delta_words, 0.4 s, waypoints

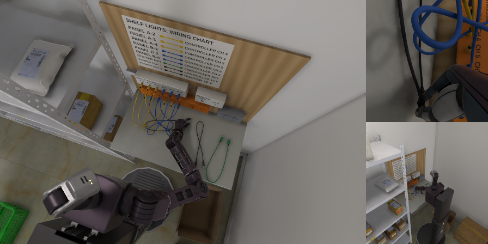R 27 1104 366, 65 70 30, -37 -5 93, 2, tips 11 28 105, 14 48 106, 5 37 57, -8 34 51, -18 34 46. Base. Camera 1977, 1 94 33, 100 -1 0

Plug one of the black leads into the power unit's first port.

R right 83 up 46 near 22 tipnear 6 ccw 21 tipright 4 close 2t501510497i501492497m500500500r500500500l500500500 B500500500
